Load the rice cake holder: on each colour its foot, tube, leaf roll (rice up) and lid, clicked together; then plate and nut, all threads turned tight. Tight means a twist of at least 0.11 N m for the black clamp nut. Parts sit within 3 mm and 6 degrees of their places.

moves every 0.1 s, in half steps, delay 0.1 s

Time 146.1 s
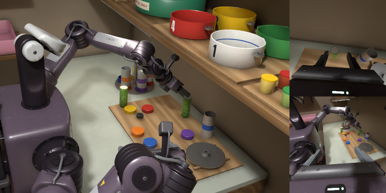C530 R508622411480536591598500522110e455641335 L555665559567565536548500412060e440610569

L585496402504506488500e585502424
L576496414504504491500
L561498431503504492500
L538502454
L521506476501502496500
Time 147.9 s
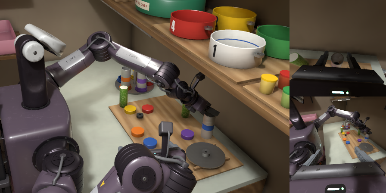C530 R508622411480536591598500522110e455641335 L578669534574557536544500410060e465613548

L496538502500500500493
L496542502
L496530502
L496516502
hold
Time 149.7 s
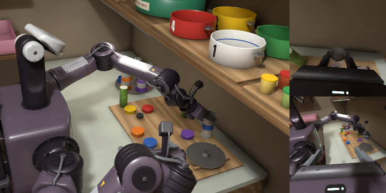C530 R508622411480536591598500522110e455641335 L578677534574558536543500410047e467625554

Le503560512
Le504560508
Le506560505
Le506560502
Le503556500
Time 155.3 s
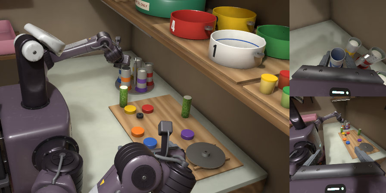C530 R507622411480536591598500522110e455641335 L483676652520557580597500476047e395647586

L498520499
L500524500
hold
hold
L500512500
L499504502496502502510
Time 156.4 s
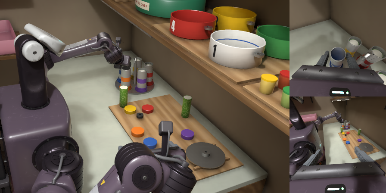C530 R507622411480536591598500522110e455641335 L483677652520557579597500475057e395647586

hold
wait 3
L500498497
hold
hold
hold
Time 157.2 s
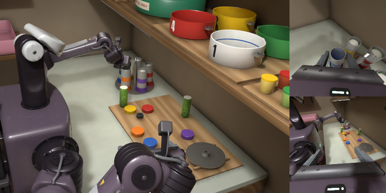C530 R507622411480536591598500522110e455641335 L483677652520557579597500475057e395647586

L498490499
L498478499
L500454497
L502428494500502500495
L506414482501508498500
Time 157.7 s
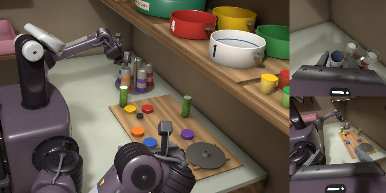C530 R507622411480536591598500522110e455641335 L484670651521557579597500475057e396646586

L514418465503516500500
L530442437503528500500
L547468412504542498500
L561486393505552496500
L573496382505560496500
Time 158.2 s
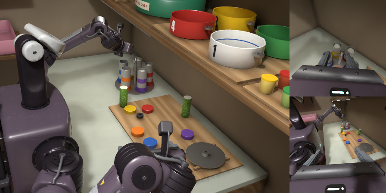C530 R507622411479536591598500522110e455641335 L492654636542555573587500450052e396644586

L582498379504564495500
L588498381504566495500
L594500383504566495500e507500500
L596498387502566494500e522500504
L601498391500566493500
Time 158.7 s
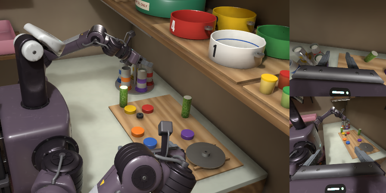C530 R507622411479536591598500522110e455640335 L517654604577550538544501410052e393645586

L603498395500566493500
L608498401500566493500
L609498407499566492500
L602502419499560492500
L591510434498550493500
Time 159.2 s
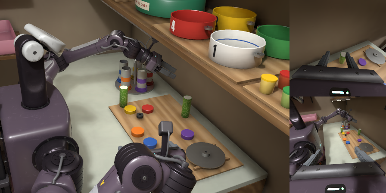C530 R508622411480536591598500522110e455641335 L546654577588545486484500401052e411647587

L566528453498538496500
L541550469500524497500
L520564487500512497500
L505564496
L500548500
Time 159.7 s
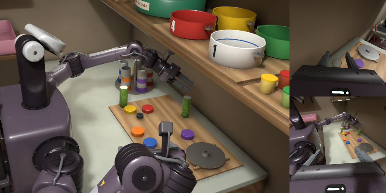C530 R507622411480536591598500522110e455641335 L560666568583543463459500409052e429651584

L497526500
hold
L497500500
hold
hold
L498512499
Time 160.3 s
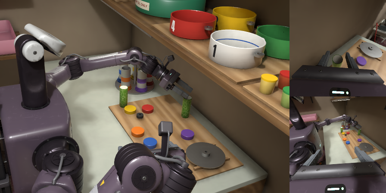C530 R507622411480536591598500522110e455641335 L560671568583542463460500409052e428654584

L498524499500500500493
L498524499
L498516499
L496508499
hold
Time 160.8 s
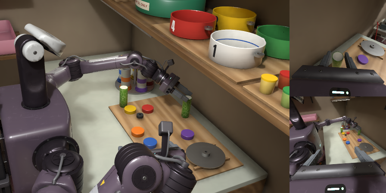C530 R507622411480536591598500522110e455641335 L560676568583542463459500409045e427656584

L497498500
L500498500500500500490
hold
L497500500
hold
hold
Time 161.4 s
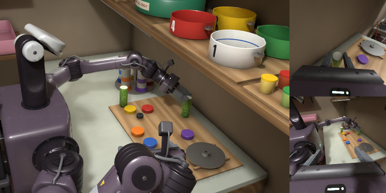C530 R507622411480536591598500522110e455641335 L560676568583542463460500409035e427656584

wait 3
L497502500
hold
hold
L494494501500498500500
L488486506500494500500
L472464514500486500500
L455444523500474500500
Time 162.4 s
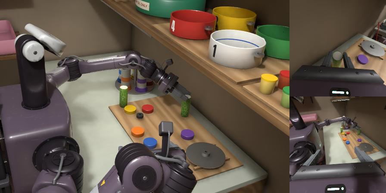C530 R508622411479536591598500522110e455641335 L558675569584543466463500407035e426656584

L448446528501472498500
L468470519500484497500
hold
hold
L498500499500500500500
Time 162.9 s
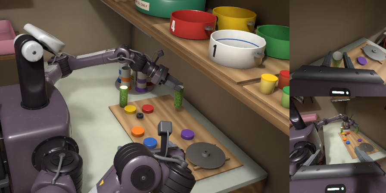C530 R507622411480536591598500522110e455641335 L551666573588542479477500403035e415654586

hold
hold
L493492502500498500500
L488486506500494500500
L471472515500484500500
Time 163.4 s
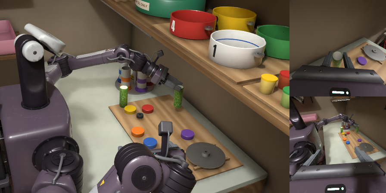C530 R507622411480536591598500522110e455641335 L550666573589542481479500402035e415653586

L449458527500472500500
L423446545500460500500
L403440564500448500500
L393440584500440500500
L390442597500438500500
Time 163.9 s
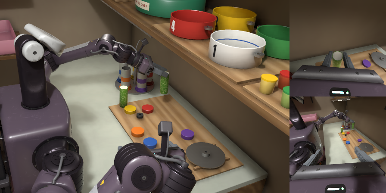C530 R507622411479536591598500522110e455641335 L531653585590542513515500401035e401649587

L391452610500436500500
L393462620500436500500
L400476628500436500500
L406490632499436502500
L413496637499436502500
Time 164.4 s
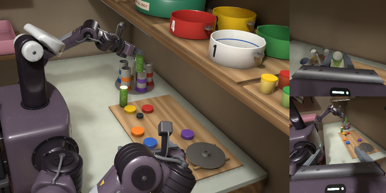C530 R507622411480536591598500522110e455641335 L502643617567542562568500427035e389645585

L424500633500436500500
L439502619502442501500e546494510
L456502600500452503500
L471500571499466502500
L484508541500480500500
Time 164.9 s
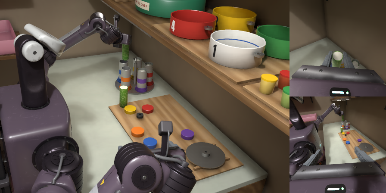C530 R507622411480536591598500522110e455641335 L485642648528542586595500469035e397644586

L491514518500490500500
L496518505
L500512500
hold
hold
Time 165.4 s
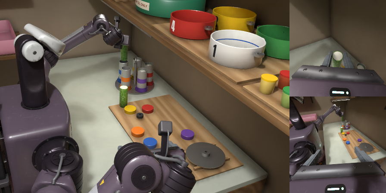C530 R507622411480536591598500522110e455641335 L484646652522543588597500476035e399644587

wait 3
L500496497
hold
L498496496
hold
hold
L498504499
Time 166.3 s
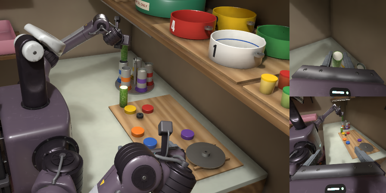C530 R507622411480536591598500522110e455641335 L484646652522543588597500475035e400644587

L498510499
L497520498
L497530498
L497544500
L498554499
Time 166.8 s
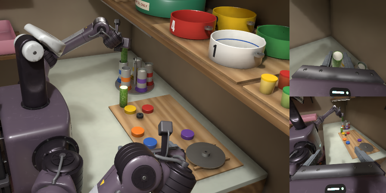C530 R507622411480536591598500522110e455641335 L484650652522543588597500476035e398645586

L498560499
L498560499
L497550498
L497536498
L498524499
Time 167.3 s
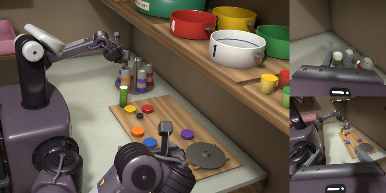C530 R507622411480536591598500522110e455641335 L484666652522543588597500476035e392647585

L498512499
L498506499
hold
hold
hold
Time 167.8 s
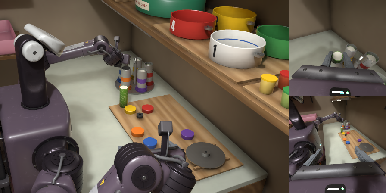C530 R507622411480536591598500522110e455641335 L484670652522543588597500476035e391648585

L498496499500500500513
hold
hold
hold
hold
hold
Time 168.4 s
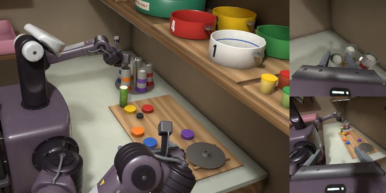C530 R507622411480536591598500522110e455641335 L484670652522543588597500476048e391648585

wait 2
L498490499
L498476499500500500521
L498448499
L498426499
L498428499
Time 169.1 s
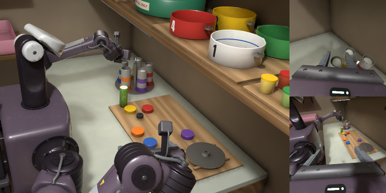C530 R507622411480536591598500522110e455641335 L484662652522543588597500475051e393647586

L500446497
L504470498
L512488494500502500500
L535496484497506500500
L561500469494510501500
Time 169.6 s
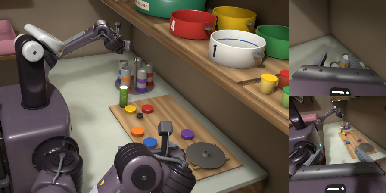C530 R507622411480536591598500522110e455641335 L486652651523543587597500474069e398646586

L590502451492514504500
L604502436489518504500e587492498
L594502426489520504500e572480495
L577502423489520504500e555458494
L566508414488520506500e538440489
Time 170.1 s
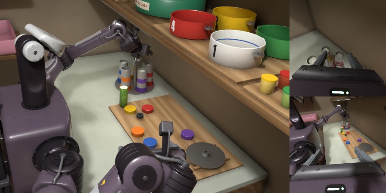C530 R508622411480536591598500522110e455641335 L511654635534552578591500460069e416644587

L554522400487522507500e528442489
L539550386487522507500e516464492
L522580379487522507500e505470494
L504598372487524507500e494470495
L484608369486522509500e493462492
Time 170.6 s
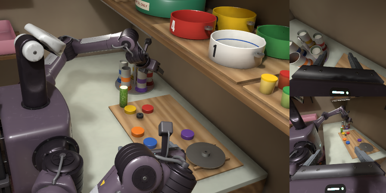C530 R508622411480536591598500522110e455641335 L523667606545563564581501442069e423632584

L471606380488520509500e500462490
L468594403491516508500e504484495
L474570435494510505500
L484542465496506502500
L491518486
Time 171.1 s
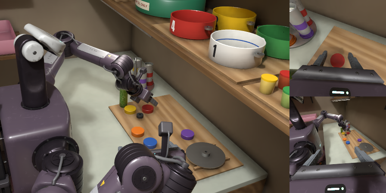C530 R507622411479536591598500522110e455641335 L517691580549570552572500431069e422626583

hold
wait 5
L499500502
hold
hold
hold
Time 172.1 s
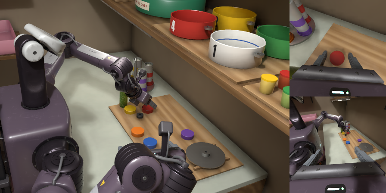C530 R507622411480536591598500522110e455641335 L517692579549570551572500430069e422627583

L497512500
L497526500500500500493
L497526500
L497518500
L497510500
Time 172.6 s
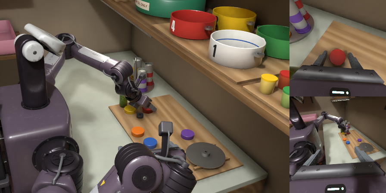C530 R508622411480536591598500522110e455641335 L517697579549570551572500430069e423629584

hold
hold
L497498500500500500481
L497500500
hold
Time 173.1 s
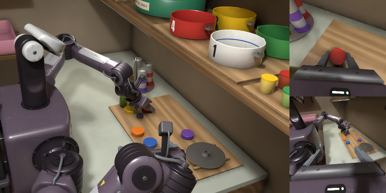C530 R507622411480536591598500522110e455641335 L517698579549571551572500430053e423629584

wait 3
L501492506500498500500
L506476515500496500500
L521444539500490500500
L531416564500482500500e522454481
L538398592500472500500e530434470
